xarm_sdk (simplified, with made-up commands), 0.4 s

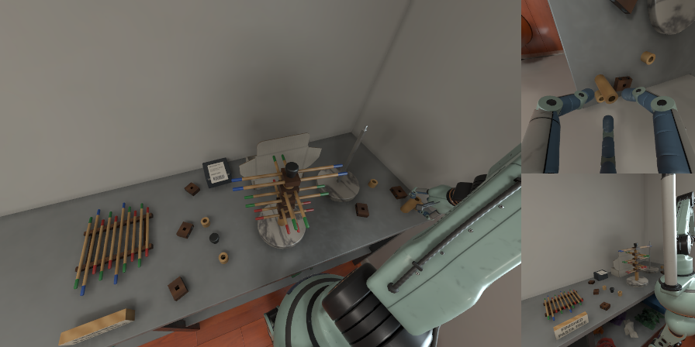R 161 -521 144, 36 -28 -89, 71 -53 45, 47, tips 0 -32 147, 27 16 147, -27 16 146. Base. Head -22 50. Camera 39 181 766, 59 -24 -77, -38 -93 0
arm.set_servo_cartesian([161.5, -521.5, 143.6, 153.1, 0.3, 53.1])
arm.set_gripper_position(282)
arm.move_thumb(0.0, -31.5, 146.6)
arm.move_index(27.4, 15.5, 146.9)
arm.move_middle(-27.3, 16.0, 146.4)
base.move(0.0, 0.0, 0.0)
head.move(-22.1, 50.3)

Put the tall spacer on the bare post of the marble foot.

arm.set_servo_cartesian([181.0, -557.3, 134.5, 152.6, 0.1, 53.0])
arm.set_gripper_position(283)
arm.move_thumb(0.0, -31.2, 146.5)
arm.move_index(26.9, 15.6, 146.8)
arm.move_middle(-27.3, 16.1, 146.3)
base.move(-0.1, 0.1, 0.0)
